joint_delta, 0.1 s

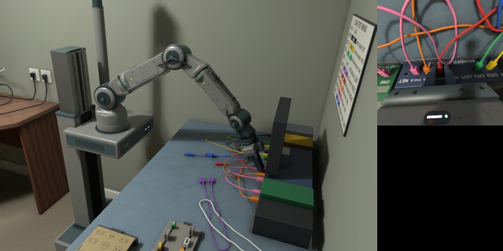R joints -5 52 -11 81 25 20 -22, 771 -19 53, 48 0 -88, -1 100 0, 20. Torso joints 522. Base. Camera 837 -1073 710, -31 85 -43, 93 36 3

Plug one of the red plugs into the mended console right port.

R500499500501500501500506 B500500500
